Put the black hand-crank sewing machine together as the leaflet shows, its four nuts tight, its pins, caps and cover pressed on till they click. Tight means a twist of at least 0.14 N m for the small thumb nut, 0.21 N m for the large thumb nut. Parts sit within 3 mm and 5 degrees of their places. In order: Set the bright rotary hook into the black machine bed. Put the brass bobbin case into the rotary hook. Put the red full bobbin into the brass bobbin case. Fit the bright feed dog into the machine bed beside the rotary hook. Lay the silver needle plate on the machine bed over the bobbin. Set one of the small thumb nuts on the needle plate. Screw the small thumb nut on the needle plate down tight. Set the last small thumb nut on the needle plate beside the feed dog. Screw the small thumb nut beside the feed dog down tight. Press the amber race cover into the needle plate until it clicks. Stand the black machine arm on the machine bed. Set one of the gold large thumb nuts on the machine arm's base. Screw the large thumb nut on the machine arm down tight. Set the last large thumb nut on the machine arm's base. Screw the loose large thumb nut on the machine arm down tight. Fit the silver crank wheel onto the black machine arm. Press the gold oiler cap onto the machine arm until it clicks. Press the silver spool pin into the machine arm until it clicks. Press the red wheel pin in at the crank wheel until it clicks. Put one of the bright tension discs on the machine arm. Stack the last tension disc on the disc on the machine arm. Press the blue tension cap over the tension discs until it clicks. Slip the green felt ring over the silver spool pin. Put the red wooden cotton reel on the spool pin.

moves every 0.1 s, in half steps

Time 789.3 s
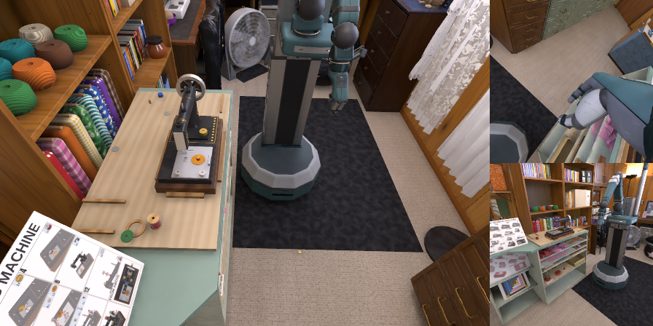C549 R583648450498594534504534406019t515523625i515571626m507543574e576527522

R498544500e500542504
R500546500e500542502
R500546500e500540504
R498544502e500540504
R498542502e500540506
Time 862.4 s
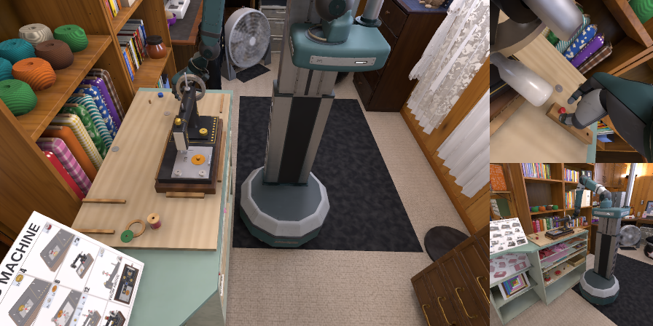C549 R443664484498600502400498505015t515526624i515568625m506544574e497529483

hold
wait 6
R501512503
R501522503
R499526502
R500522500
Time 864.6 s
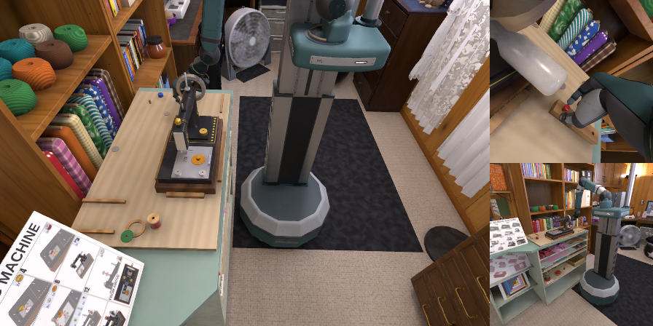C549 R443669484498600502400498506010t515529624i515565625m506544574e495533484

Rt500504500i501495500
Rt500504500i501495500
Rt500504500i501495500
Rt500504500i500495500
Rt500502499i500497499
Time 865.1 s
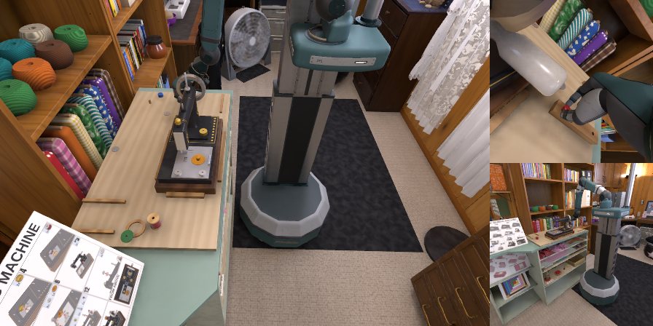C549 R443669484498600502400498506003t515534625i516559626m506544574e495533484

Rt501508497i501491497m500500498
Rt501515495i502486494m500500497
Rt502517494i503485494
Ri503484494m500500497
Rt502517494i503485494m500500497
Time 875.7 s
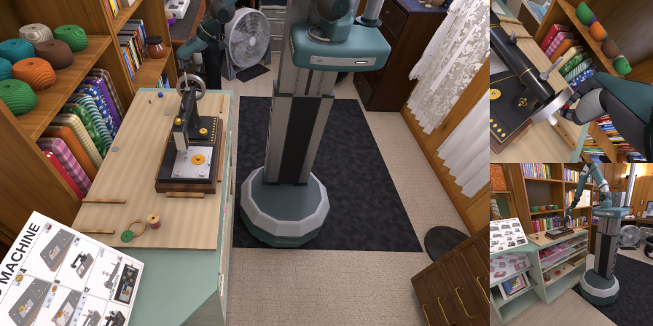C549 R457626463497600504401497483001t517535624i517558625m506545563e528498473

hold
hold
Rt503522491i503478490
Rt503525490i504476489
Rt503525489i504475488
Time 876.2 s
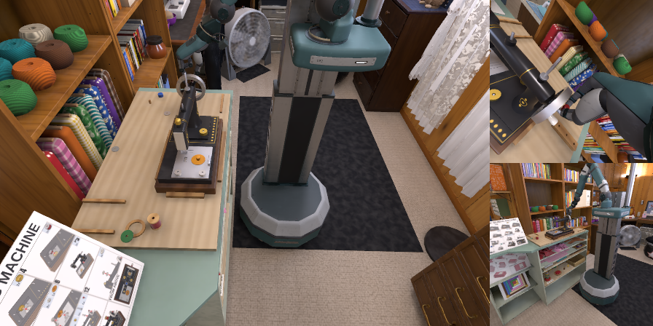C549 R457626462497600504401498484001t517536624i516557625m506545563e528498473

hold
hold
R500510500
R502512501
R503514499
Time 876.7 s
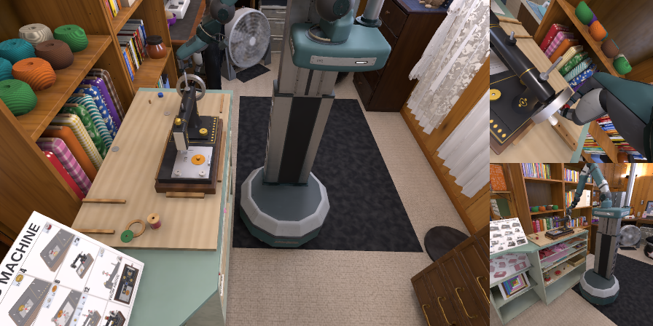C549 R457627463497600504401498484000t517536624i516558625m506545563e528498473

R503516499
R500518500
R502518501
R503520499
R501518498
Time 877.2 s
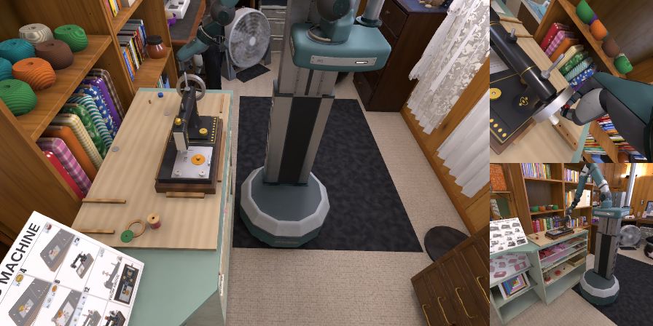C549 R457628463497600504401497484000t517536624i516558625m506545563e526499473

hold
hold
R503508499t501514496i503486495
R503504499t500501500i500498500
R501502498500500500500t500498500i500502500
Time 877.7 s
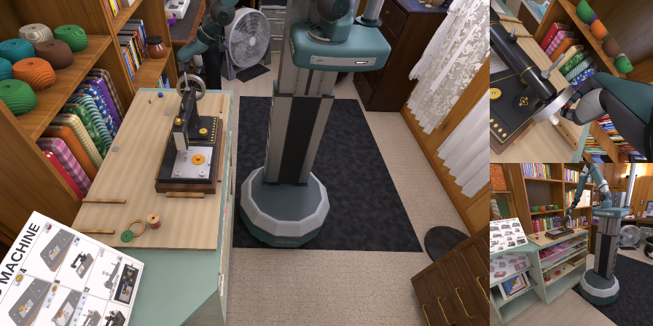C549 R457628463497600504401498484001t517535624i516558625m506545563e527499473

R503498499t500496500i499504500
hold
hold
R500502500t500498500m500500502
Ri500501500m500500504
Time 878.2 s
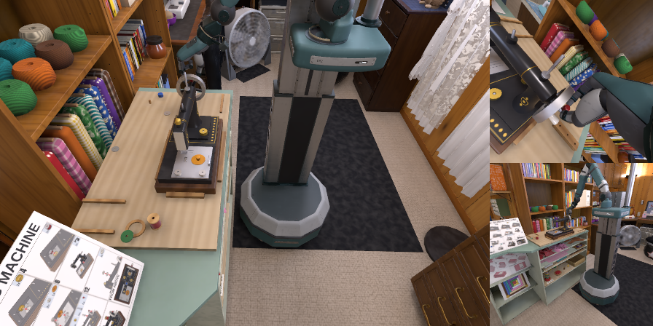C549 R458628462497600504401498484007t516532624i516562625m506545563e527498473

Rt499498500i500502500m500499504
Rm500499507
Rm500499506
Rm500501504
Rm500500502
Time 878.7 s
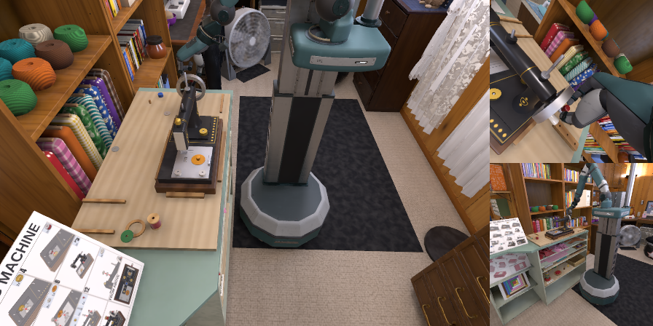C549 R457628462497600504401498484009t516530624i516564625m506544571e527499473

Rm500500502
Rm500500502
Rm500500502
R502492501
R502480501
R503468499
R503460499
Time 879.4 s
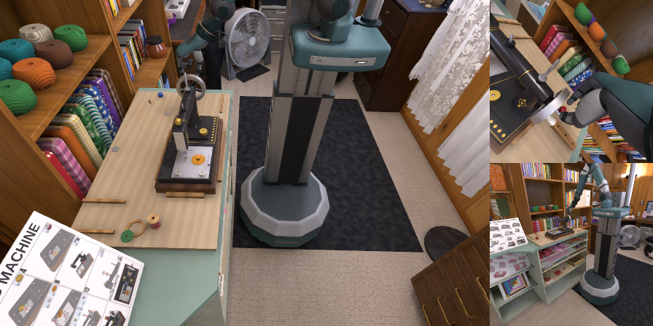C549 R457624463497600504401497484009t516530624i516564625m507544574e531496473

R503460499
R500464500
R500478500
hold
hold
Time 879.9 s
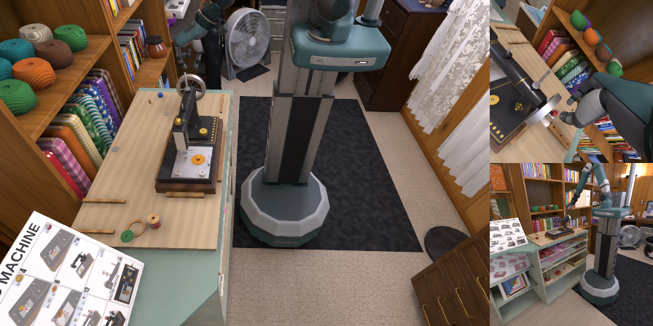C549 R458616462497600504401497484009t516530624i516564625m507544574e538493474

hold
Rt499499501i499502501
Rt499491502i499511502
Rt499477503i499525502
Rt500466500i500534499
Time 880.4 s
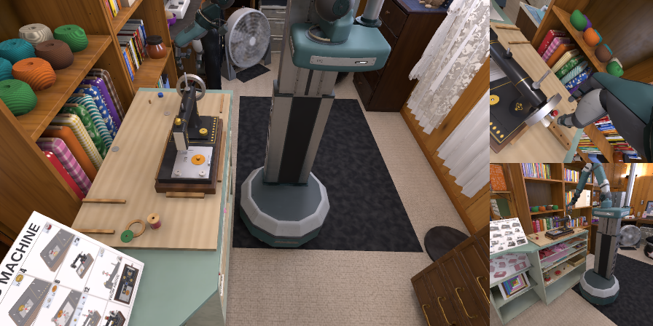C549 R457616462497600504401497484023t515521626i515575628m507544574e538493474

Rt501467497i501531496
Rt501478496i501518496
R500502500
hold
hold
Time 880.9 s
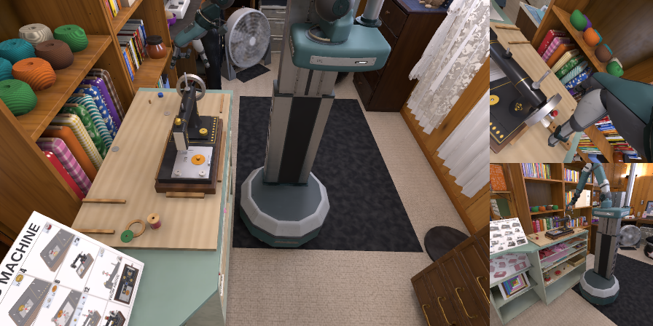C549 R457616462497600504401498484071t516488623i515605624m507544574e537493474

R490512507497506501500t500511501i500490501
R478524514493512501500i500489501
R466536522491518500500t500513500i500487500
R457544526488522501500t500510496i500487491
R450552532486526502500t500511490i500486485
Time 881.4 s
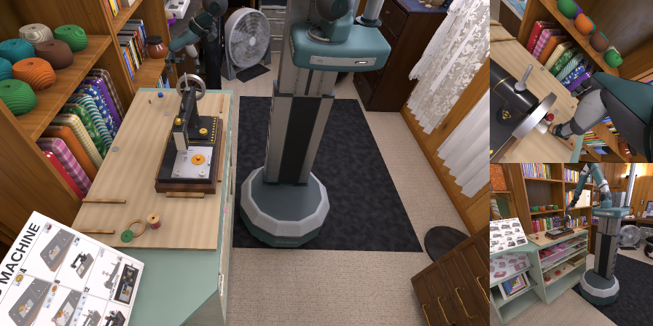C549 R451623466497600498400497496049t516503624i515589624m507544574e528498475

R446558537483530503500t500513483i501488484
R442560540483532503500i501490490
R441562541482532505500t500510491i500497496
R441564541482532505500t500504497i500497499
R441566541482532505500t500504499i500498500
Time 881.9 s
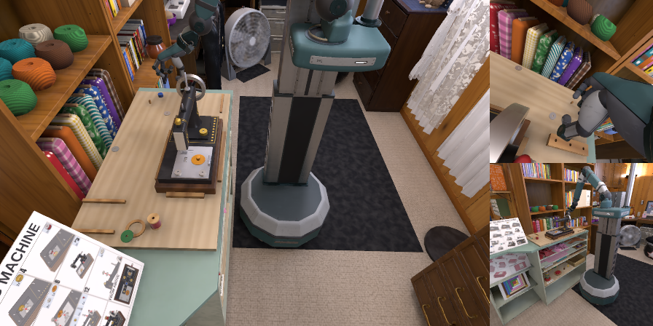C549 R434640476491598482404496527026t516519607i516575608m507544574e510512479

R441568543482530505500t500500499i500497499
R441574541481530507500t500505498i501493498m500500498
R448586538484526506500t500501499i500498499m499500500
R460594530487520505500t501506499i501494499m500500498
R480598515492512503500t501500501i500503501m500500501
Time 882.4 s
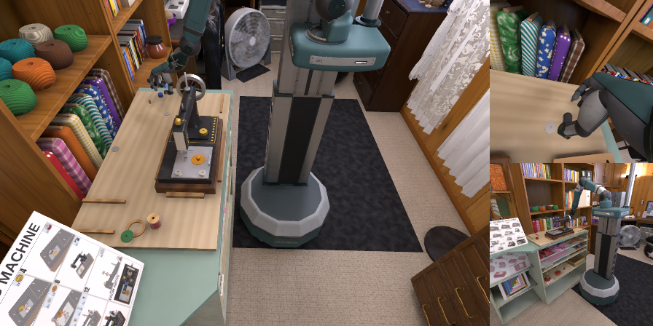C549 R420661484483594471412499548018t516523606i517569606m506544573e495532484

R498596499497504503500m500500501
R514574480501496503500t500498501i499504501
R521550468501494503500
R518534471
R510528483500498500500
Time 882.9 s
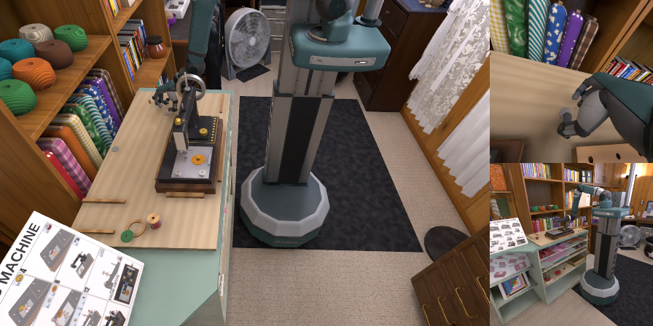C549 R423677478483594470411499546021t517522607i517572607m506544574e489546482

R504518495500498500500
hold
hold
R503500499
hold
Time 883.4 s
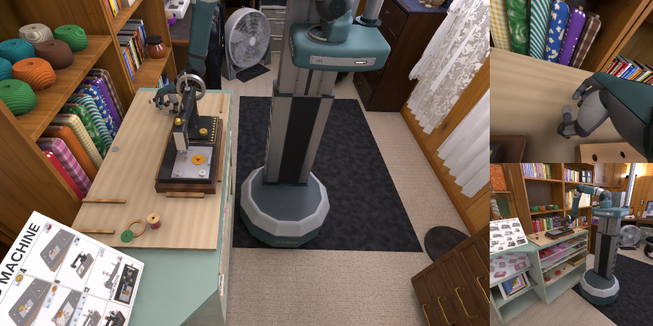C549 R423678478483594470411498546021t517522607i517572607m506544574e489548482

hold
hold
hold
hold
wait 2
R503510497
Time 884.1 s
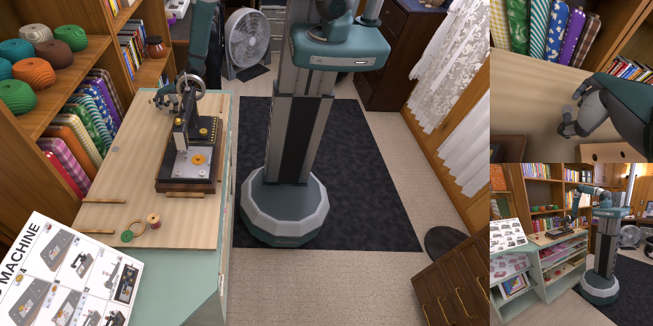C549 R423678478483594470411498546021t517522607i517572607m506544574e489548482

R504518495
R504514495
hold
hold
hold
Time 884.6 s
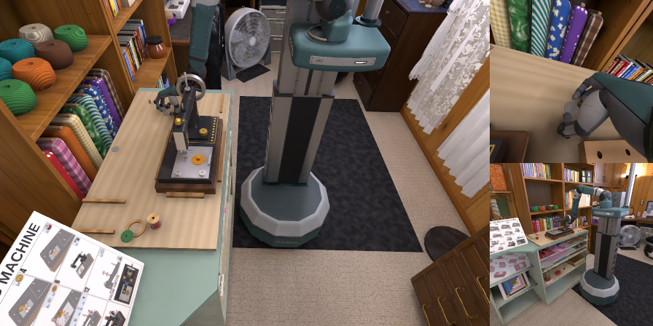C549 R423680478483594470411499545021t517522607i517572607m506544574e488550482

hold
hold
R502504501
R503506499
R501506498
R501506498
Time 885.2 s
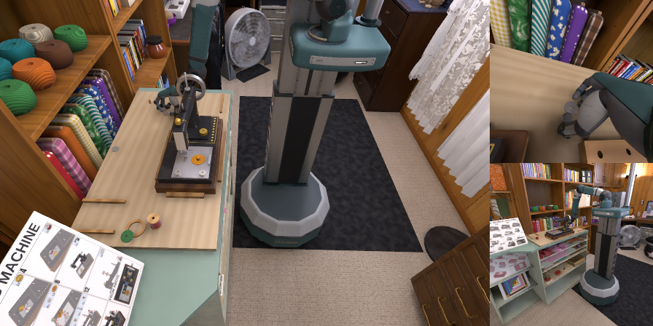C549 R423681477483594470411499545021t517522606i517572607m506544574e488550482

hold
hold
hold
Rt501504500i501495500
hold
R502504501
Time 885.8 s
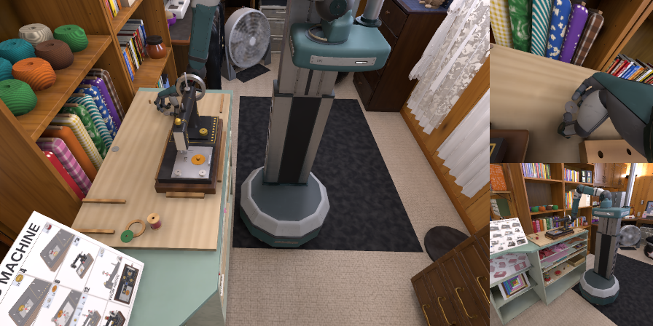C549 R423681477484594470411499545020t516522606i517570607m506544574e488550482

Rt500504500i500495500
Ri500495500
Rt499498500
Ri501495500
Ri501495500
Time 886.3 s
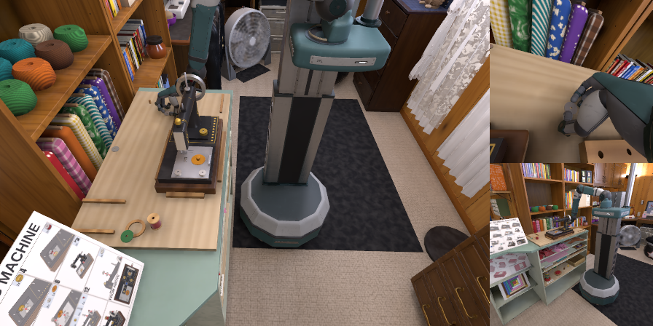C549 R423681477483594470411499545014t517524606i518563608m506544574e488551482

Rt500498501i501495500
Ri500495500
Rt500500501i500499499
R503504499t500503500i500498498m500500498
Rm500500497
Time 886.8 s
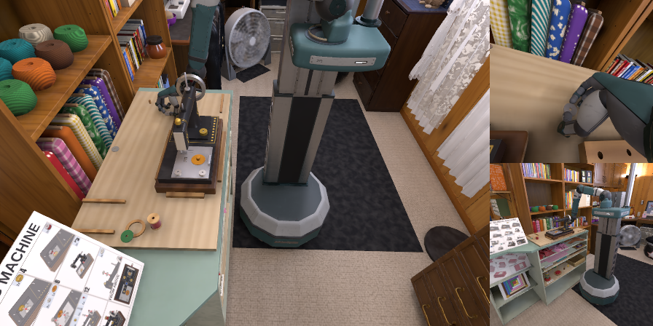C549 R423681478483594470411499545013t517524606i518560608m506544574e488550482

Rt500504499i501496498
Rm500500497
R500506500m500500497
Rt499502499m500500497
hold
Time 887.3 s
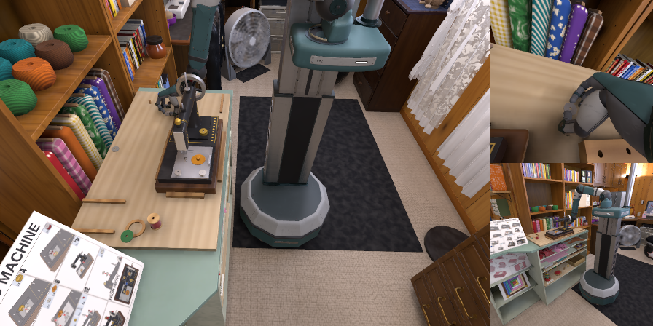C549 R424681477483594470411499545012t518525606i518561608m506544569e488551482

Rm500500497
R500500500
R500494500
R500490500t499501499m500501498
R501484498t500500499i500496499m500501500
R503480499m500500501
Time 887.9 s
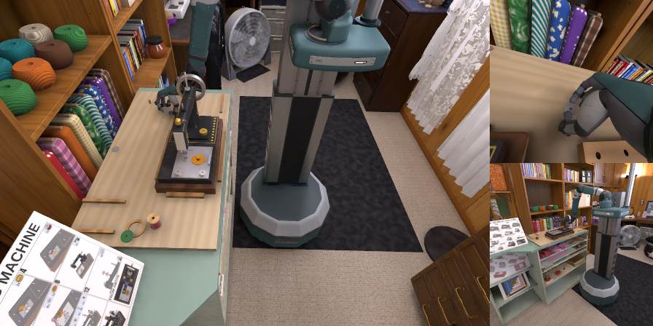C549 R423679477483594470411499545013t517525607i518561608m506544565e489549482

R503480499t500501499
R502488501m500499502
hold
hold
R501500498
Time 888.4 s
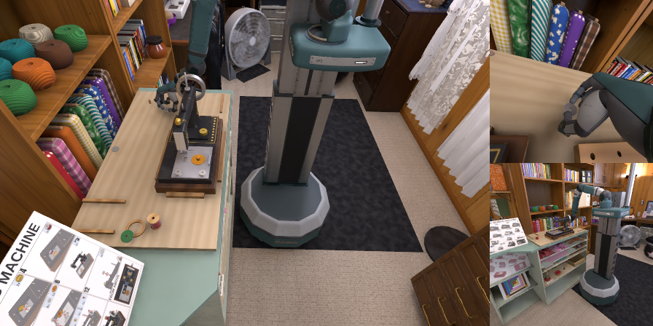C549 R423676478483594470411499545012t517525607i518561609m506543567e490546482

hold
hold
hold
hold
R502492501
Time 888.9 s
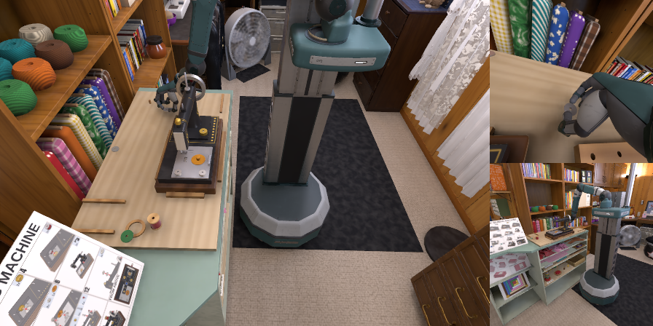C549 R423676477483594470411499545012t517525607i518561609m506543567e490546481

R503482499
R503472499
R503462499
R502446501
R501432498
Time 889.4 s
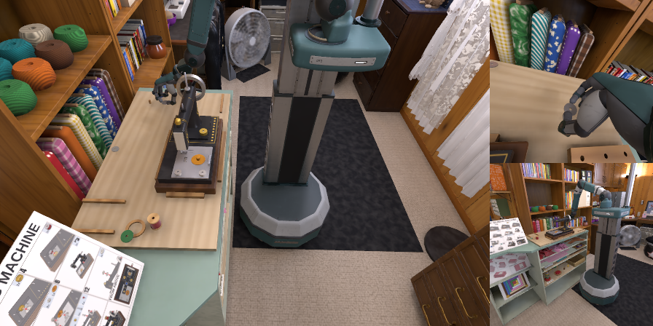C549 R423665478483594470411498545012t517525607i518561609m506543567e492538481

R503416495500498500500
R508404488
R516400474500494500500
R524404458500492500500
R530412443501488498500
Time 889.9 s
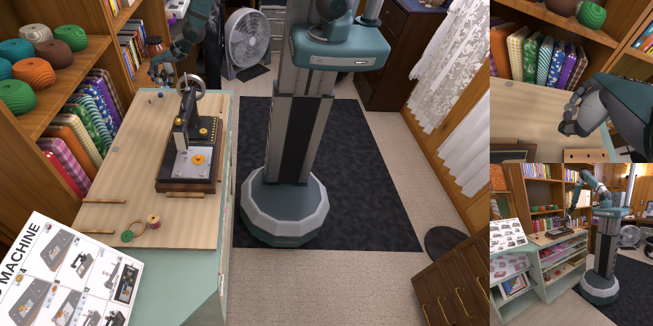C549 R427640472484594470409498541012t517525607i518561609m506543568e504518479

R535420433501486498500t500502499i501496498
R538426427500486500500m500501499
R541428424500486500500t500503498m500501498
R542430423498484499500
R540430422500484500500m500500498
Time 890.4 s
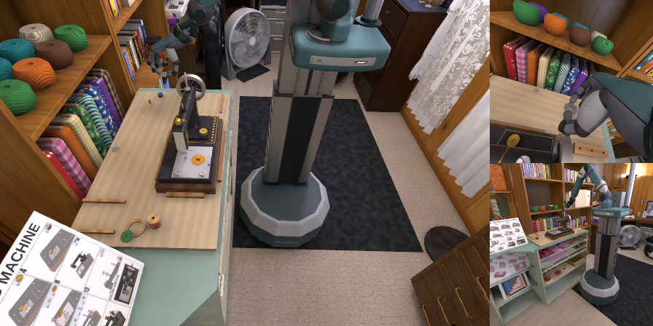C549 R437621454488594468404498529012t517526606i518561609m506544566e520503472

R540428422500482500500
R540428422501482498500
R540428422499482497500
R542430423498482499500
R543432421498482499500
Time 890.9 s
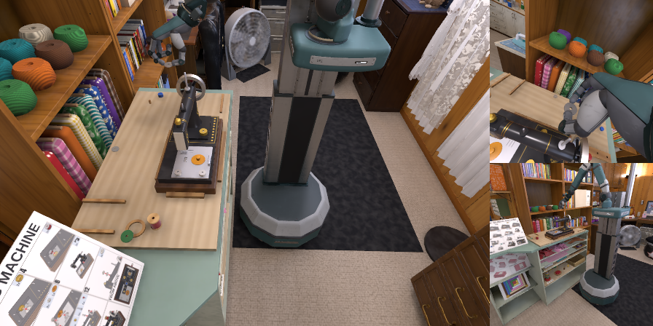C549 R447602435493594467401498514012t517526606i518562609m506544565e538493469

R542444418498482499500
R537488424500482500500
R531538437500484500500
R518578460
R506594483t499500499
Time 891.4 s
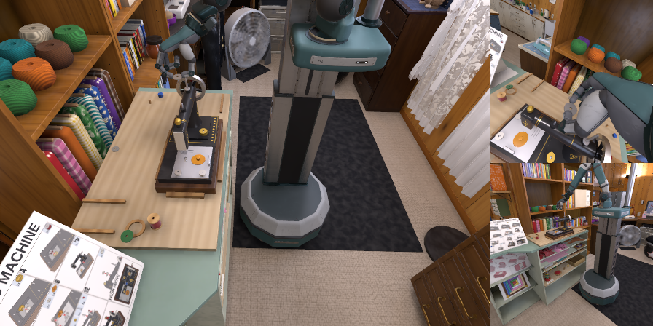C549 R455607421498594466400498502012t517526606i518561609m506544565e540493465

R501588494i500496498m500500501
R501572498m500500502
R504550500m500500503
R504534500
R503518499
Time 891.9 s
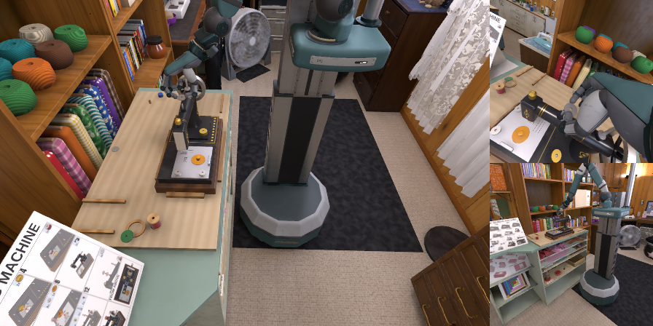C549 R455621420498594466400498502013t516525606i518561609m506544567e529500460

hold
hold
hold
hold
R502502501
hold
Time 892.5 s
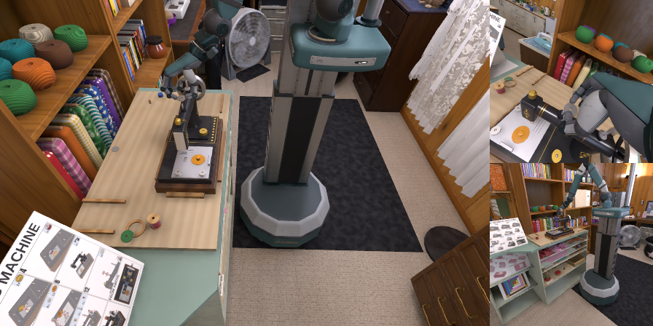C549 R455621420498594466400498502013t516525606i518561609m506544568e528500459

hold
hold
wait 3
R503504495497500501500
R503506488
R504510486497500501500
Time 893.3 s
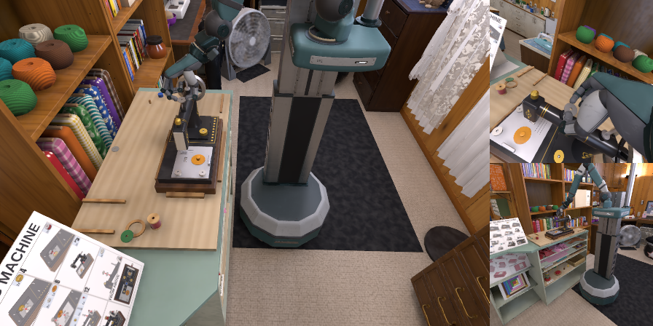C549 R455622419497594465400498502013t516525606i518561609m506544568e528501459

R503510488
R503508495499500502500
hold
R502502501500500500500
hold
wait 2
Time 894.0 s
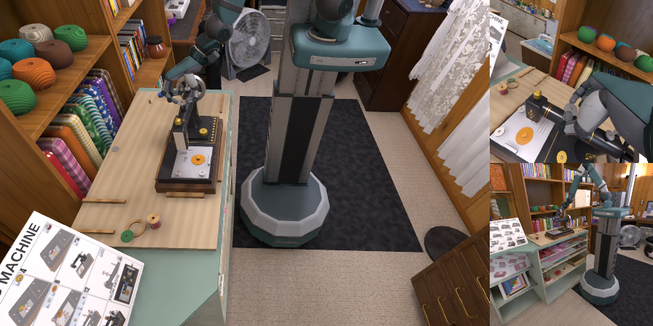C549 R455623418497593464400497502013t516525606i518561609m506544568e527501458

R502504501
R502506501
R502508501
R501508498
R501508498
